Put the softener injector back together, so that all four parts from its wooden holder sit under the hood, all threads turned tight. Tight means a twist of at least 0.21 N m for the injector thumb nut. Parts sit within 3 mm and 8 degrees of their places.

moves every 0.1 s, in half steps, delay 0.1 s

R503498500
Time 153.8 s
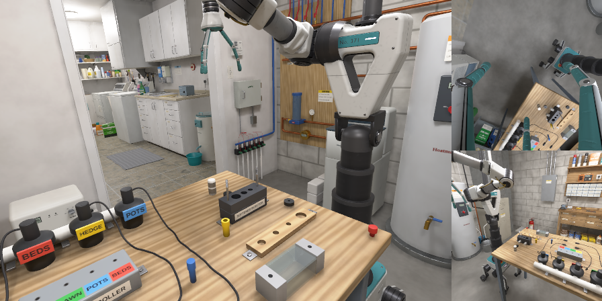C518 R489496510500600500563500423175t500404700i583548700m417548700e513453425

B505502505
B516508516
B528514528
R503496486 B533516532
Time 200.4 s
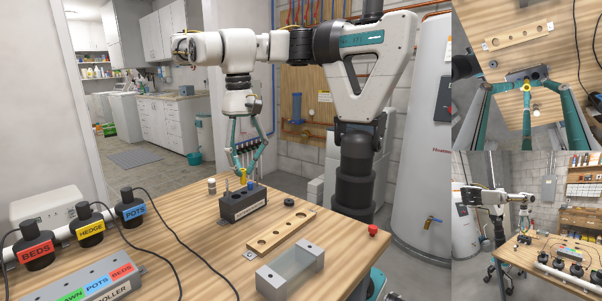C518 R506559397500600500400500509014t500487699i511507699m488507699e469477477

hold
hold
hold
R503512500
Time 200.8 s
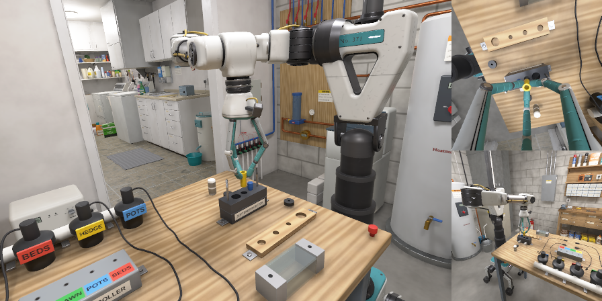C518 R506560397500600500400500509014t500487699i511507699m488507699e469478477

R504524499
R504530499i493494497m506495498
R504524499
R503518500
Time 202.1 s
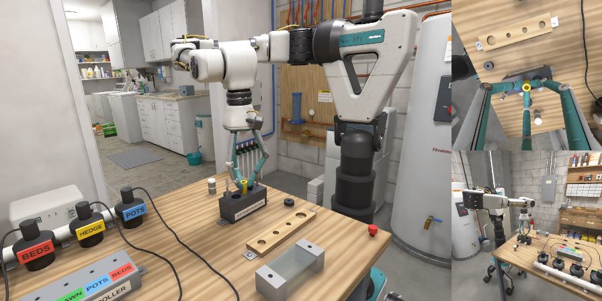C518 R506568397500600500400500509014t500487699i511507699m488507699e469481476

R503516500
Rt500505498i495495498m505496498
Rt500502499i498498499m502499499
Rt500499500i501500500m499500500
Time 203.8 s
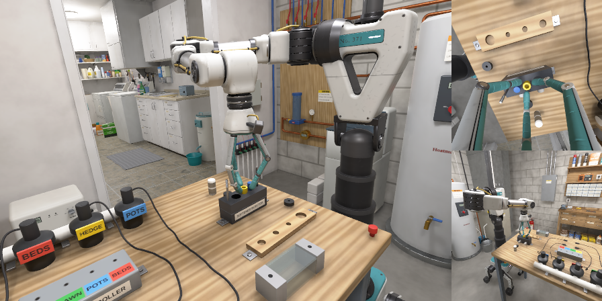C518 R506568397500600500400500509028t500479699i518510699m482510699e469482476

R580456464e506476434
R605472450
R621494441
R630508439
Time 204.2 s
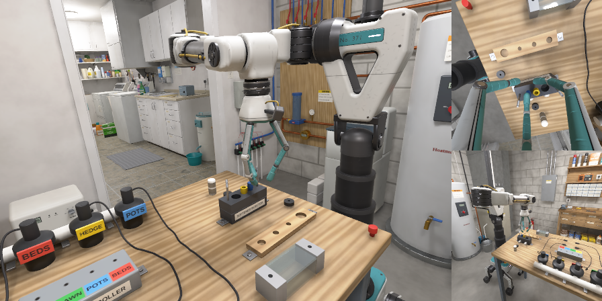C518 R521562390500600500400500509034t500476699i520511699m480512699e470478461

R631516440
R631520440
R630522442e552512371
R630522442
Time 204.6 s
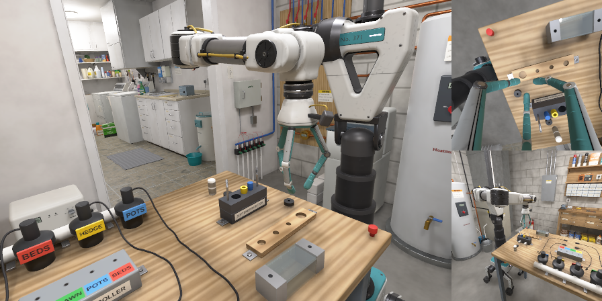C518 R541565380500600501400500509034t500476699i520511699m480512699e477481439

R630524442
R628524440
R625528443
R617530448
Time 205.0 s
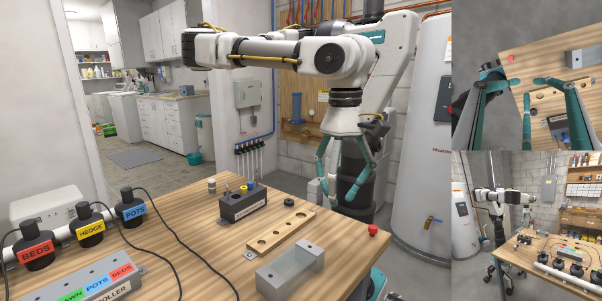C518 R559568372500600501400500509034t500476699i520511699m480512699e485482424

R592534459
R563532471
R533524487
hold
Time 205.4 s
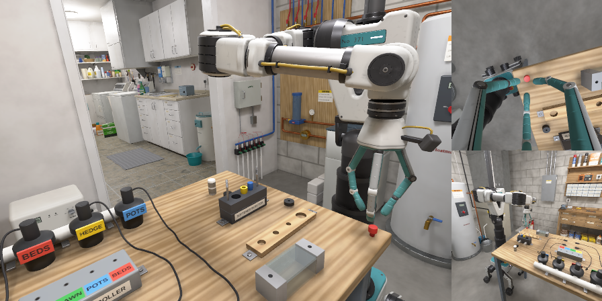C518 R573574365500600501400500509034t500476699i520511699m480512699e497487410

R507504499
hold
R503500500
hold
R499508498
R496522495
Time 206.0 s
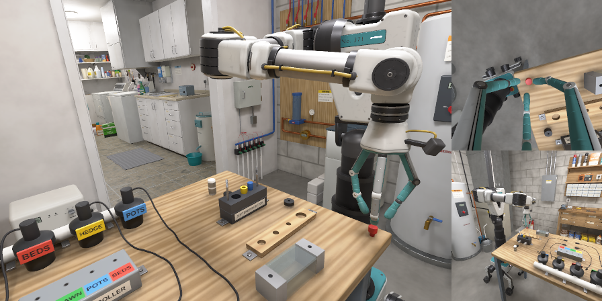C518 R574575365500600500400500509034t500476699i520511699m480512699e498488409

R495536494
R498542494
R500534497
R502522499498498501500
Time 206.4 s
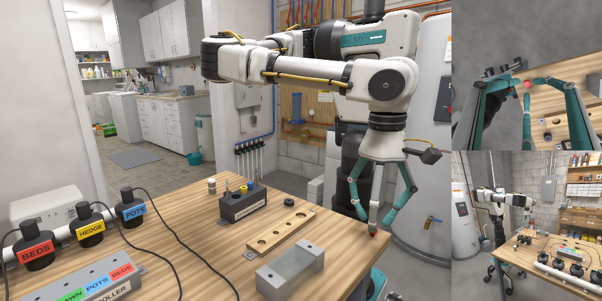C518 R573580364500600500400500509034t500476699i520511699m480512699e498490409

hold
hold
R503498500500500500500t500505500i496498500m504498500
hold
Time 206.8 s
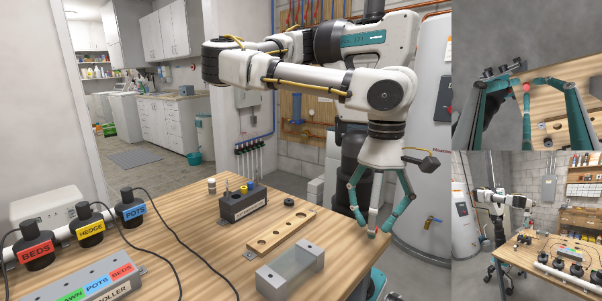C518 R572582364500600500400500508033t500476699i520511699m480512699e498492409

Rt500505500i496498500m504498500
Rt500504500i496497500m504498500
Rt500504500i496497500m504498500
Rt500504500i496497500m504498500
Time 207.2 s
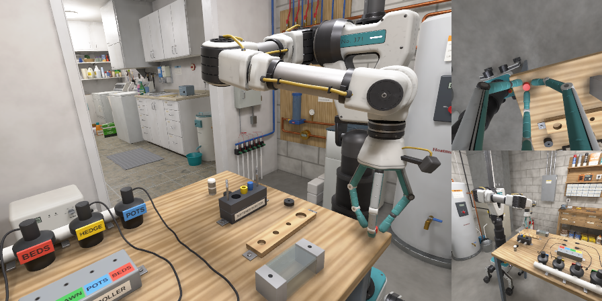C518 R573582364500600500400500508020t500483699i514508699m486509699e498492409

Rt500504500i496498500m504498500
Rt500505500i496498500m504497500
Rt500502499i497499499m502498499
R503500500t500505498i492495497m507495497
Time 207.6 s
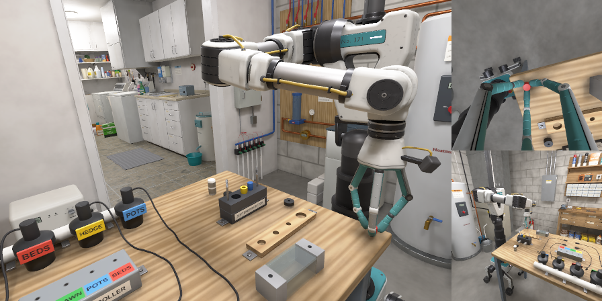C518 R573582364500600500400500508014t500487700i512507700m488508700e498492409

Rt500506497i491494496m509495496
hold
Ri492495497
Rm508495497
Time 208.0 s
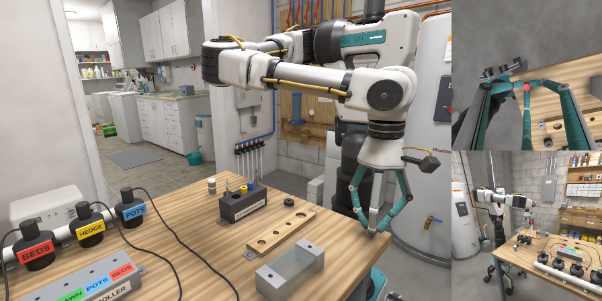C518 R573582364500600500400500508013t500487699i511506699m489507699e498492409

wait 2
R491482505
R475466514
R443450529
R414446544
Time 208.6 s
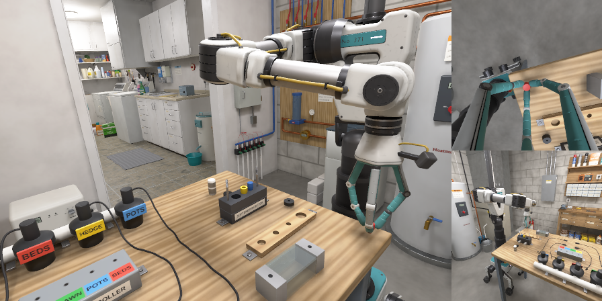C518 R570580365500600500400500508013t500487699i511506699m489507699e497491410

R390446557
R378450562
R373452564
R373454564
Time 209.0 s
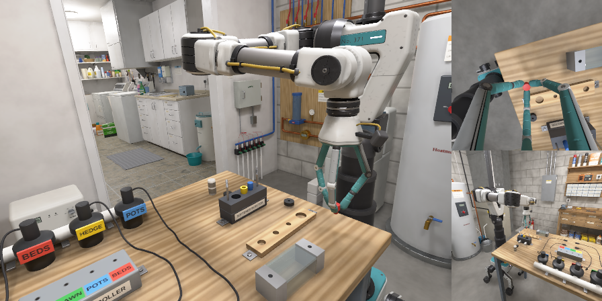C518 R553571374500600499400500508013t500487699i511506699m489507699e485485424

R374454566e436466642
R374456566e447470643
R373456564e455472646
R374460566e465476645
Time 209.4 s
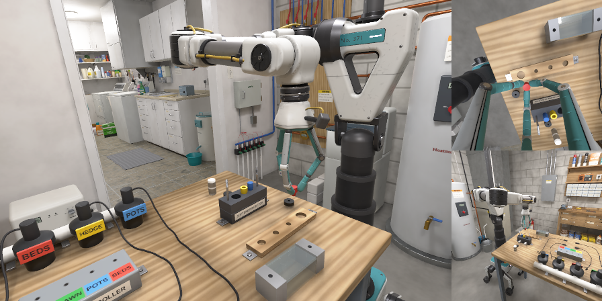C518 R529564385500600499400500508013t500487699i511506699m489507699e472479452

R377464563
R386470558
R411486547
R437500531
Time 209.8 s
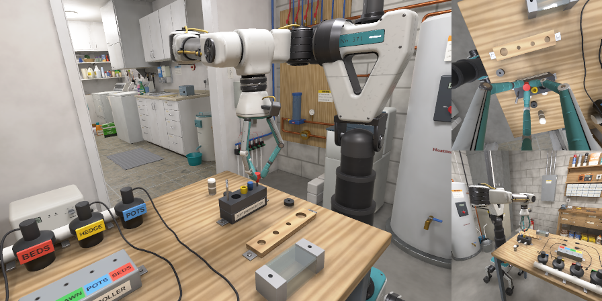C518 R510559395500600500400500508013t500487699i511506699m489507699e469477473

R466506516
hold
hold
hold
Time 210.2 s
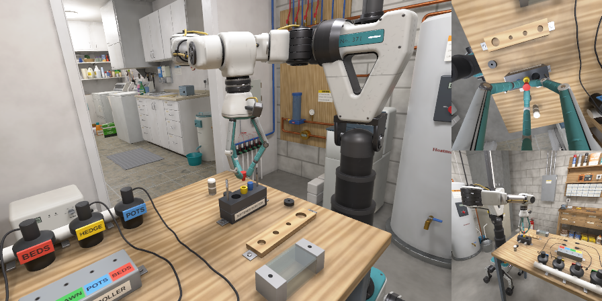C518 R506560397500600500400500508013t500487699i511506699m489507699e469477477

hold
R504512502
R506526500
R506532500
R504528499
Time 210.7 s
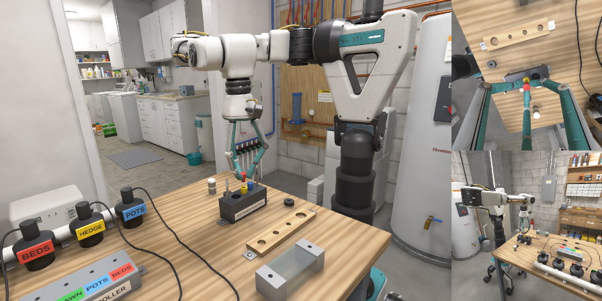C518 R506562397500600500400500508013t500487699i511506699m489507699e469478477

R503520500
R503514500
R503508500
Rt500505499i492494496
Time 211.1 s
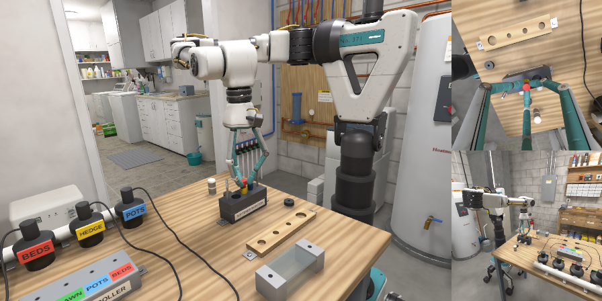C518 R506566397500600500400500508013t500487699i511506699m489507699e469480476

hold
hold
R503504500
R503508500
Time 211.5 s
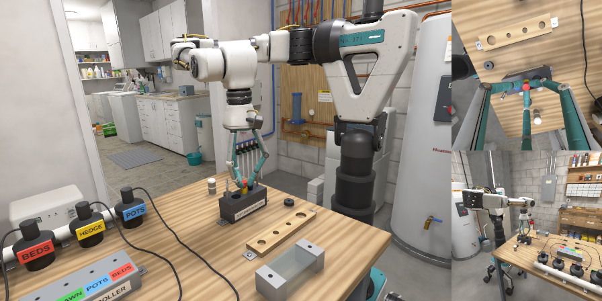C518 R506567397500600500400500508013t500486699i511505699m489506699e469480476

R503510500t500506498i493496497m508496497
Rt500505499i495497498m506497498
Rt500502499i498499499m502499499
Rt500499500i501500500m499500500
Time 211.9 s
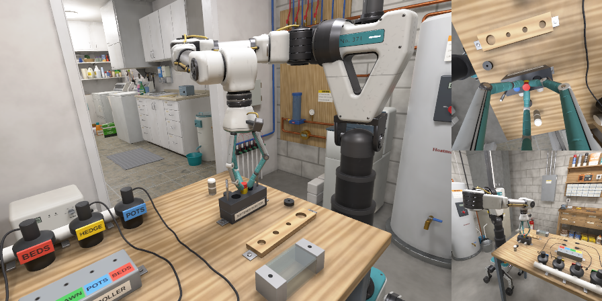C518 R506568397500600500400500508013t500486699i511505699m489507699e469481476

Rt500498500i501500500m499500500
Rt500498500i501501500m498501500
Rt500497500i502501500m498501500
Rt500498500
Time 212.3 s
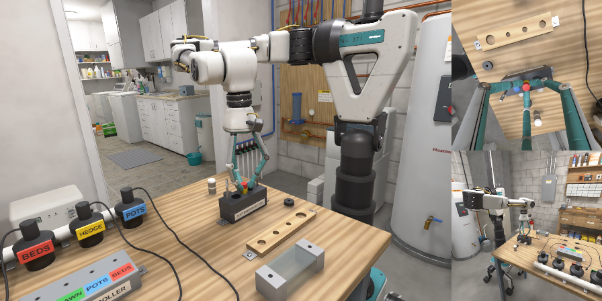C518 R506568397500600500400500508017t500484699i513506699m487508699e469481476

Ri502502500m499501500
Rm499501500
Ri501502500
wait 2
R503480500
R500466503
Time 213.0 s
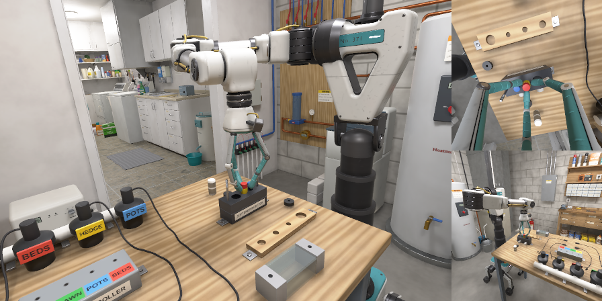C518 R506568397500600500400500508022t500482699i515509699m485509699e469481476

R492452515
R478454533t500496500i503502500m497502500
R457468557t500492500i507504500m493504500
R438486578
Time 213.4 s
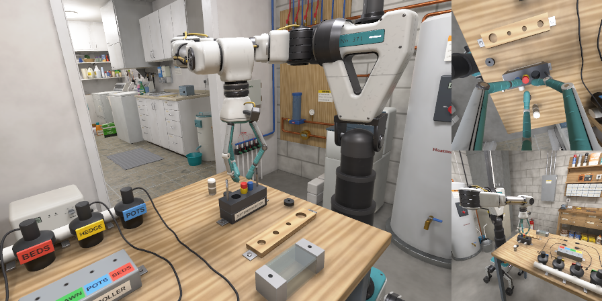C518 R504562400500600500400500508027t500480699i517510699m483510699e469479479

R428504593e516502627
R422516598
R425524596
R432530586
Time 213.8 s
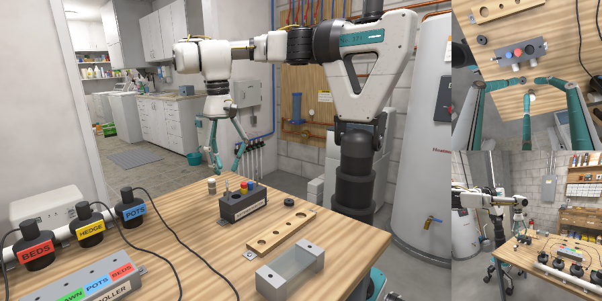C518 R492562414500600500400500508038t500474699i522513699m478513699e470479497

R449532566
R466532543
R484524522
hold
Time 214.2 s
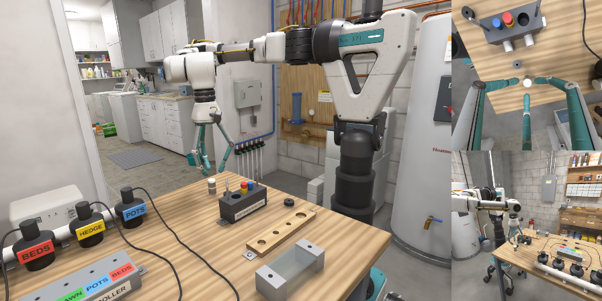C518 R483568425500600500400500508038t500474699i522513699m478513699e475482512

R501504502
R503498500
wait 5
R503496497
hold
hold
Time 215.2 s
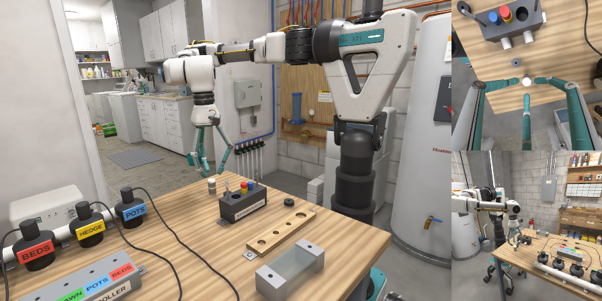C518 R483569425500600500400500508038t500474699i522513699m478513699e475482512

hold
hold
R504514502t500501500i499499500m501499500
R504530502t500505499i494496499m506496499
R504542502t500502500i499499500m501499500
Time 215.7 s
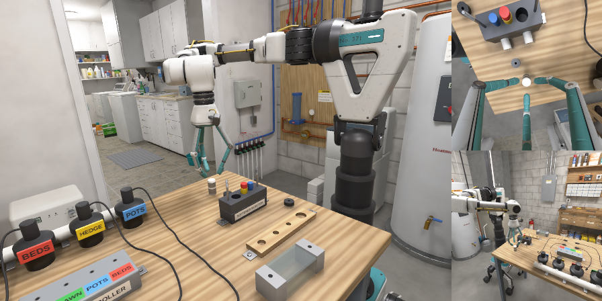C518 R483569425500600500400500508038t500474699i522513699m478513699e475482512

R503540500t500502500i498499500m503499500
R503528500t500499501i501501501m499501501
hold
hold
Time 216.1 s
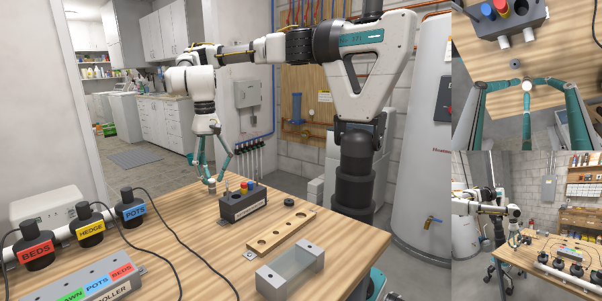C518 R483576425500600500400500508032t500477699i519511699m481511699e474484511

Rt500503500i498499500m502498500
Rt500505500i496497500m504497500
Rt500505500i496497500m504497500
Rt500505500i496497500m505498500
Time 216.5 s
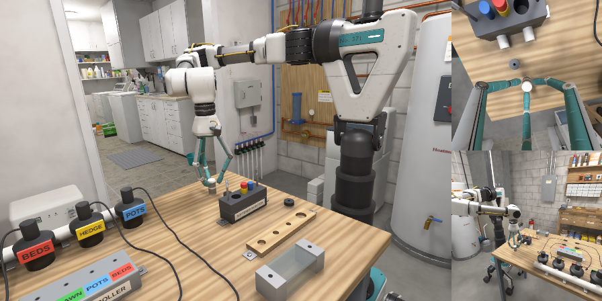C518 R483576425500600500400500508026t500481700i517510700m483509700e474484511

Rt500505500i495498500m505498500
Rt500501500i499500500m501500500
Rt500504499i494497498m505496498
Rt500507497i490494496m509494496
